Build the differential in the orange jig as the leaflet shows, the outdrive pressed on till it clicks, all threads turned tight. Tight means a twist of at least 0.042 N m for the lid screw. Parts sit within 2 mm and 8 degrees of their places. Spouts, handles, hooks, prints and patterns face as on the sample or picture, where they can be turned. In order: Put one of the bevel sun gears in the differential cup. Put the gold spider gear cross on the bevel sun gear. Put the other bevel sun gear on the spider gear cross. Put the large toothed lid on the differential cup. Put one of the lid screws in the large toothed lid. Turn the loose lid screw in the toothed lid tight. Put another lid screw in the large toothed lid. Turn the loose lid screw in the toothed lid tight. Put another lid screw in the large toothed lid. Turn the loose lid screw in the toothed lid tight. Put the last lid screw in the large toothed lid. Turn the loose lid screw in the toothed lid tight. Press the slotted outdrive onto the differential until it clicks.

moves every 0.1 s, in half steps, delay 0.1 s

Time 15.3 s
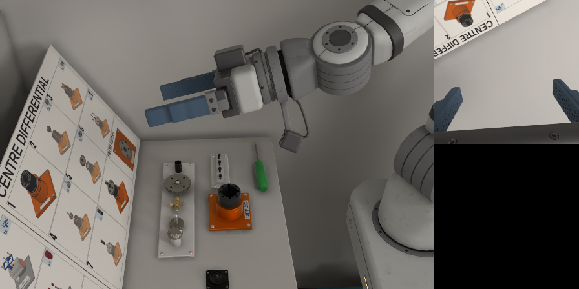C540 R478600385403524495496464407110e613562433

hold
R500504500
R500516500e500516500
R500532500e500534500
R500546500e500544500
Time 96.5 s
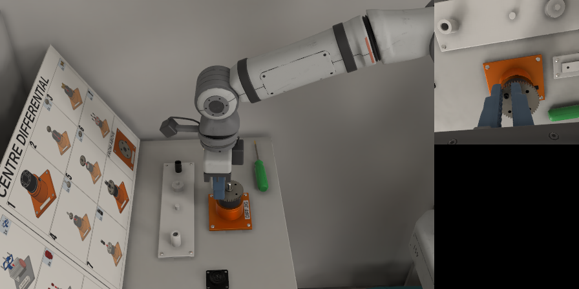C540 R497683426500600500488500599011e586596423

R504500493500380500500
R505500494500380500500
R505500496500378500500
R508500498500380500500
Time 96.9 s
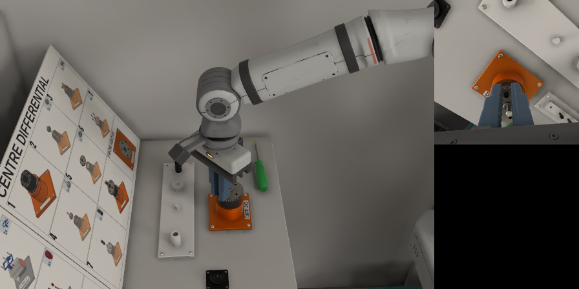C540 R498683425500600500416500555011e586595423

R508498498500384500500
R506498500500394500500
R504500501500432500500
hold
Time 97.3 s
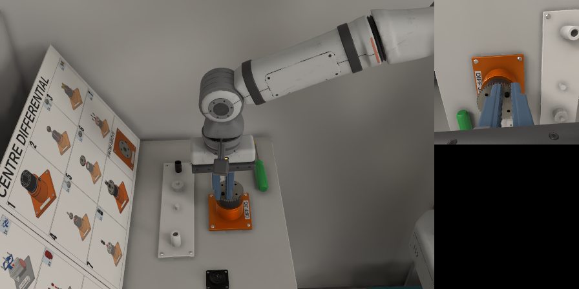C540 R499683425500600500402500479011e587595423

hold
hold
R498500499501508502490
R497500497501522502500
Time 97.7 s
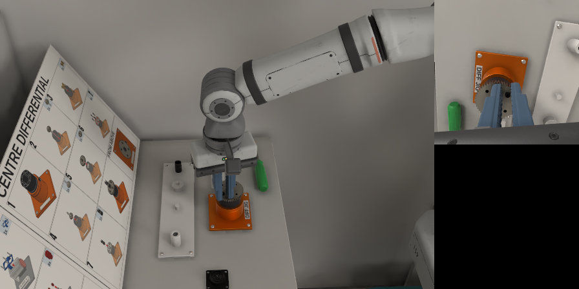C540 R499683425500600500403500475011e587595422

R495500497500554500500
R493500498500586500500
R494500500498608501500
R492500500498618501500
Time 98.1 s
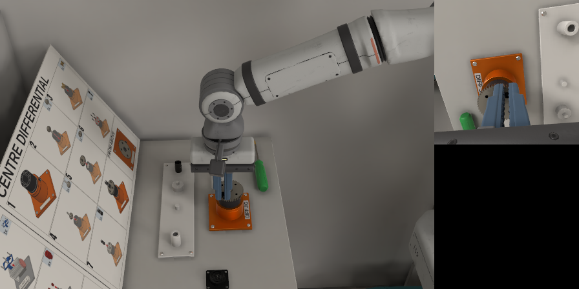C540 R498683425500600501402500520006e587595422

R492500502498622501500
R493500504500622500500
R494500506500622500500
R495500506500618500500
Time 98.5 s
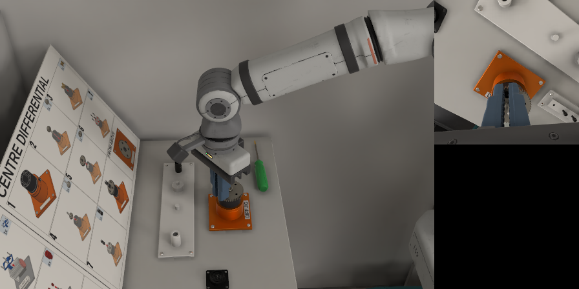C540 R497683425500600500453500588006e585596423

R495500506501600502500
R497500505501572502510
R496500501501510502505
R498500499500450500500
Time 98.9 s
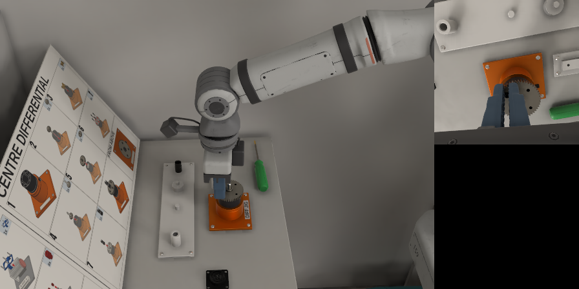C540 R497683426500600500513500599006e585596423

R499500496500408500500
R502498493500388500500
R504498493500380500500
R505500494500378500500
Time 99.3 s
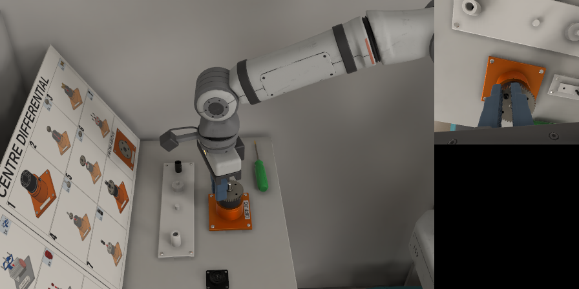C540 R497683425500600500448500585011e586596423

R507500496500380500500
R508500498500380500500
R508500498500382500500
R506500500500396500490
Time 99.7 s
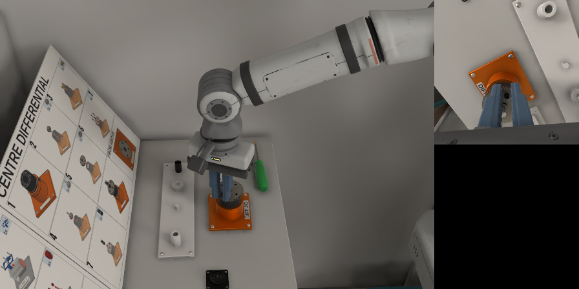C540 R498683424500600500401500514011e587595422

R504498501500442500500
R500498500500494500500
R496500501500548500500
R494500500501588502500
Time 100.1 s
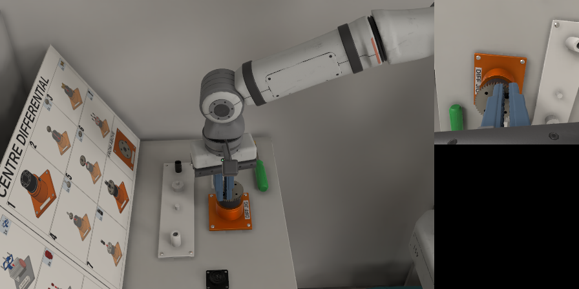C540 R499683424500600500401500485006e587595422

R492500502501610502500
R492498502500618500500
R493498504498620501500
R494498506498620501500
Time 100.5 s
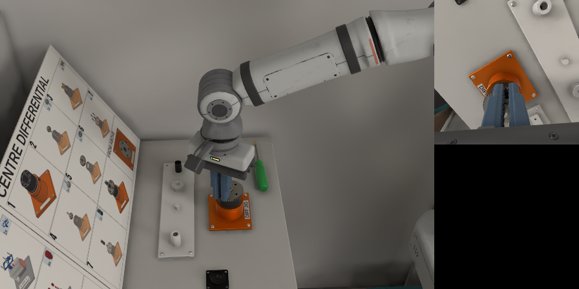C540 R498683425500600500420500560006e586595423

R496498507500620500500
R496498507500618500500
R498498507500600500500
R499498504500570500510
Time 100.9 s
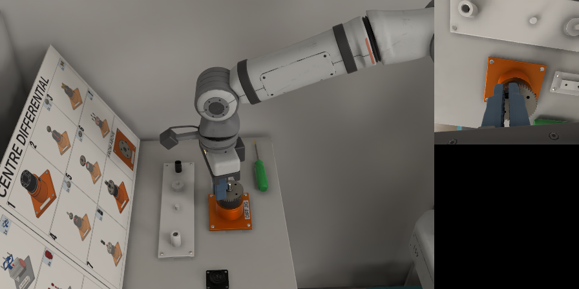C540 R497683426500600500493500600006e585596423

R499498502501510502505
R499498498501450502500
R501500496500408500500
R502500493502388499500
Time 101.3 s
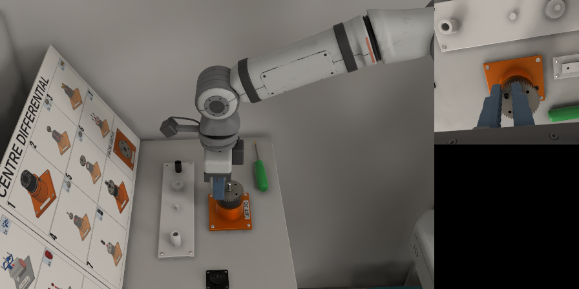C540 R497683426500600500487500599011e586596423

R504500493502380499500
R506500494500378500500
R505500496500378500500
R506500498500380500500
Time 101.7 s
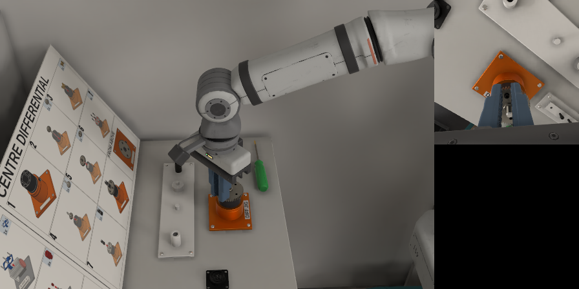C540 R498683425500600500416500554011e586595423

R508500498500384500500
R508500500500396500490
R504498501501440502500
R500498500501494502500
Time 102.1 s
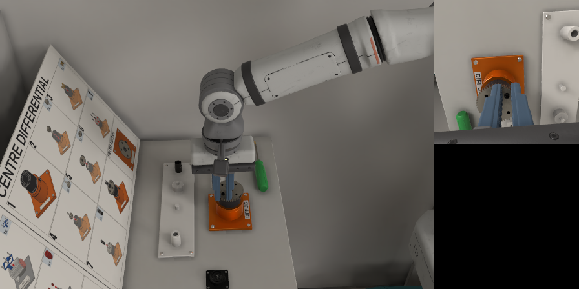C540 R499684424500600500402500480011e587595422

R496500499500550500500
R494500500500588500500
R492500502500608500500
R492500502500618500500
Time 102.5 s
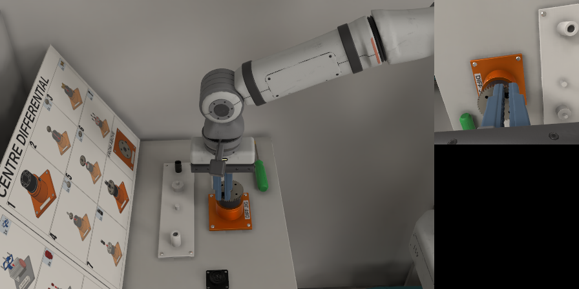C540 R498683424500600500402500520006e587595422

R493500504498622501500
R494500506498622501500
R495498506500622500500
R496498507500618500500
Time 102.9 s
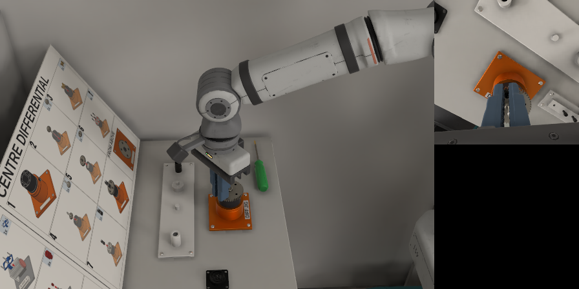C540 R497683425500600500453500588006e586596423

R498498507500600500500
R497498505500570500510
R499498502500510500505
R498498499501450502500
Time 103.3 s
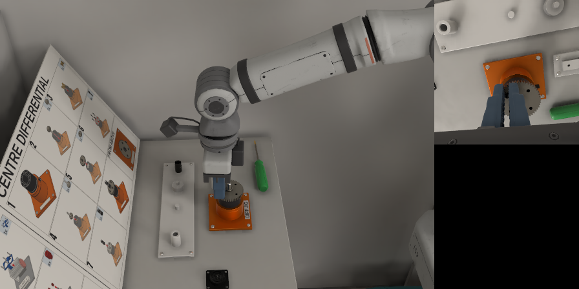C540 R497683426501600500513500599006e585596423

R501500496501408502500
R502500493500388500500
R504500493500380500500
R505500494500378500500
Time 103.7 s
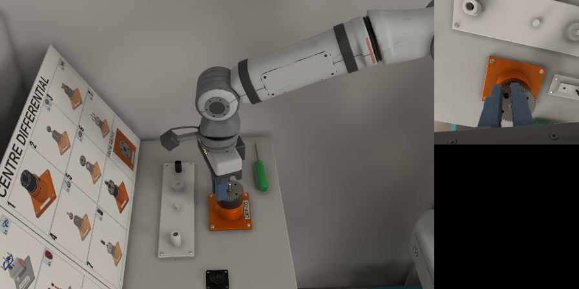C540 R497683425500600500448500585011e586596423

R507500496502378499500
R508500498502380501500
R508500498500384500500
R506498500500394500500
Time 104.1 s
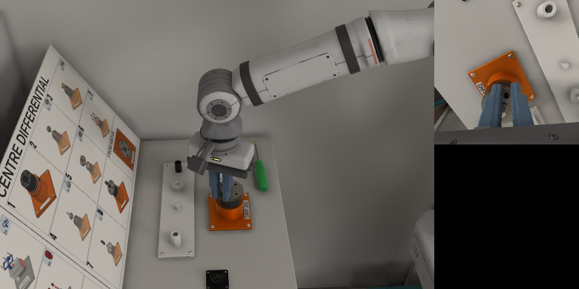C540 R498684424500600500401500514011e587595422

R502500501500434500500
R502498501500474500500
hold
hold
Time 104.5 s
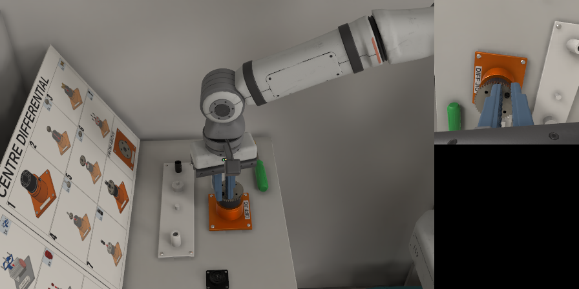C540 R499683425500600500404500474011e587595422

R499500498500510500490
R498500499500522500500
R496500499500554500500
R494500500500588500500
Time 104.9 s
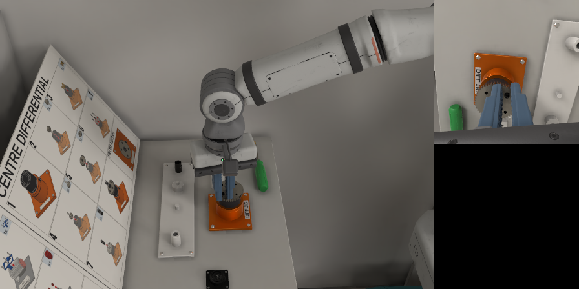C540 R499683424500600500401500485006e587595422

R494500502500608500500
R492500502501618502500
R493500504501622502500
R494500506500622500500
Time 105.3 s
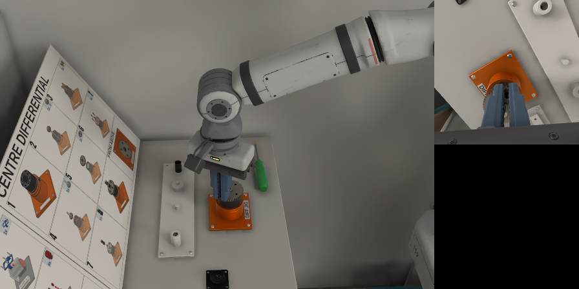C540 R498683425500600500420500560006e586595422

R495500506498620501500
R496500507498616501500
R498500507500600500500
R499500504500570500510
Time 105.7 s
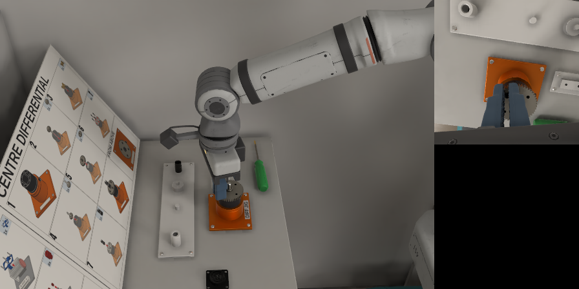C540 R497683426500600500493500600006e585596423

R498500501501510502504
R499500498501450502500
R501500496502408499500
R502500493502388499500
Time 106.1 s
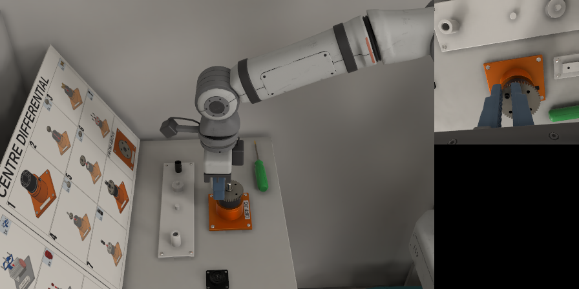C540 R497684426500600500488500599009e586596423

R504500493500380500500
R505498494500378500500
R505498496500378500500
R508500498500380500500
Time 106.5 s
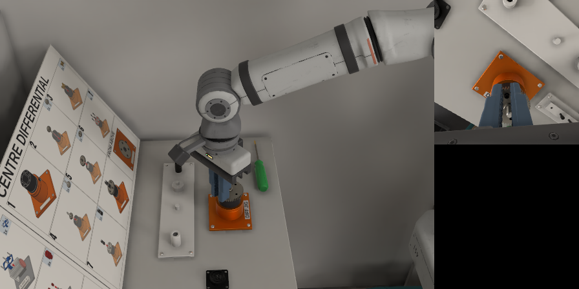C540 R497683425500600500416500555009e586595422

R508500500500384500500
R506498500500396500491
R502500499500440500500
R500500500501494502500
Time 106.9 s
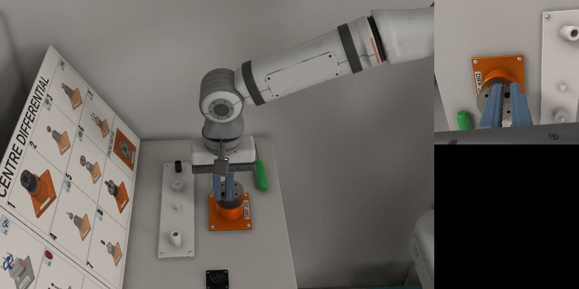C540 R499683424500600500402500480006e587595422

R498500499501548502500
R494500500500588500500
R494500500500610500500
R492500502498618501500
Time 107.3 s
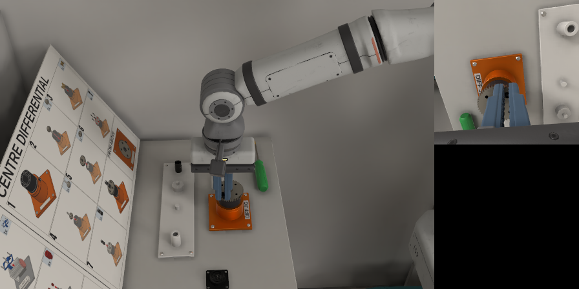C540 R498683424500600500402500521006e587595422

R493500504498620501500
R494500506498620501500
R495500506500620500500
R496500507500618500500
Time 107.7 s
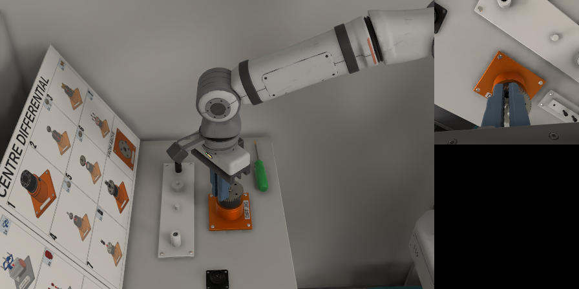C540 R497683425500600500453500588006e586596423

R498500507500600500500
R499500504500570500510
R499500502500510500504
R499500498501450502500
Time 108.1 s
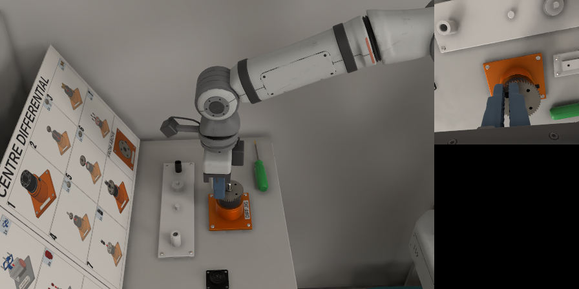C540 R497683426500600500513500599006e585596423

R499500496501408502500
R502498493500388500500
R504500493500380500500
R505500494500378500500
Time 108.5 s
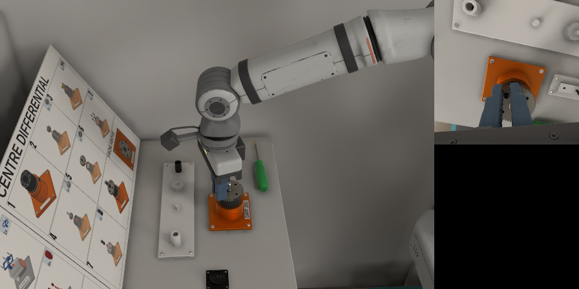C540 R497683425500600500448500585009e586595423

R507500496502378499500
R508500498502380499500
R508498498500384500500
R506498500500396500491
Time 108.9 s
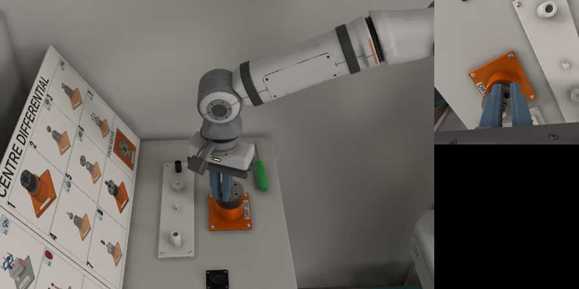C540 R498684424500600500401500514009e587595422

R502500501500440500500
R500500500500494500500
R496500501500550500500
R494500500501588502500
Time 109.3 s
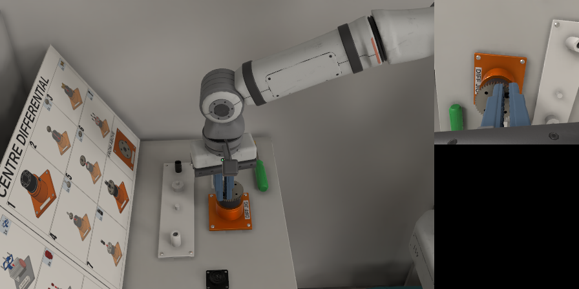C540 R499683424500600500401500485006e587595422

R494500502501608502500
R492500502498618501500
R493500504498622501500
R495500506500622500500
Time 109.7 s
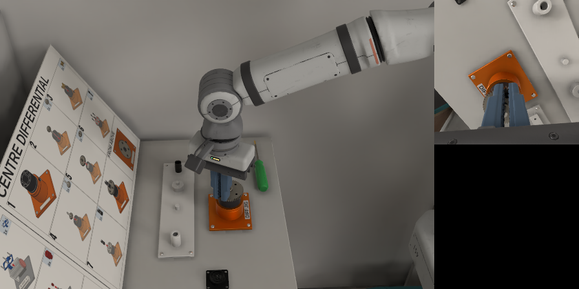C540 R498683425500600500420500560005e586595423

R496500507500620500500
R496500507500616500500
R498500507500598500500
R499498504500570500510
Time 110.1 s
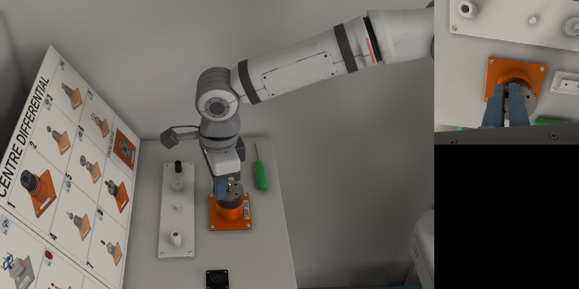C540 R497683426500600500493500600005e585596423

R499498502500510500505
R499498498501450502500
R501500496500408500500
R502500493500388500500
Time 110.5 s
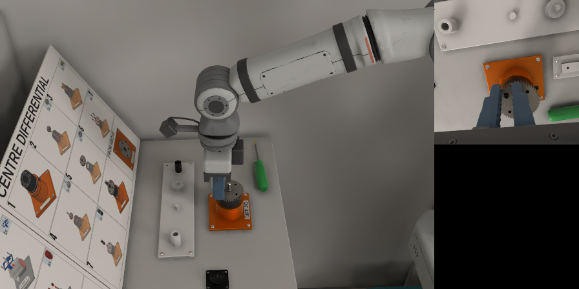C540 R497683426500600500487500599010e586596423

R504502493500380500500
R506500494501378502500
R507498496502378501500
R506500498502380499500
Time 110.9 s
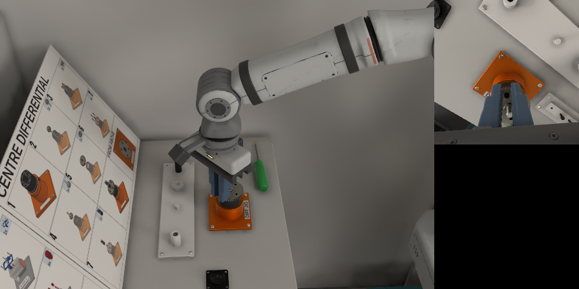C540 R498683425500600500416500554010e587595422

R506500498500384500500
R506500500500394500500
R504498501500434500500
R502498499500474500500
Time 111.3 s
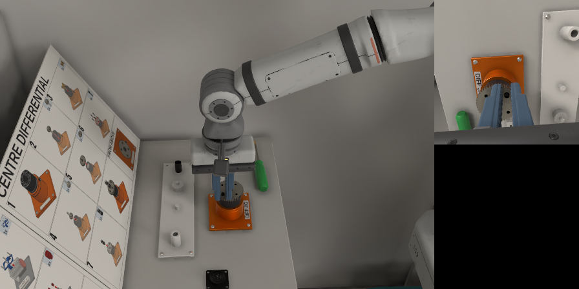C540 R499683424500600500402500479010e587595422

R500500500
hold
R500500500500502500490
R500500500500510500500
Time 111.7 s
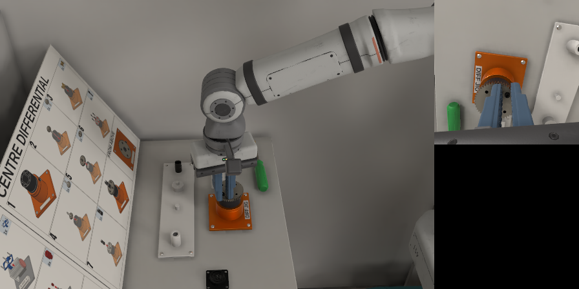C540 R499683424500600500403500474010e587595422

R498500501500522500500
R496500499500554500500
R496500499500586500500
R494500502500608500500
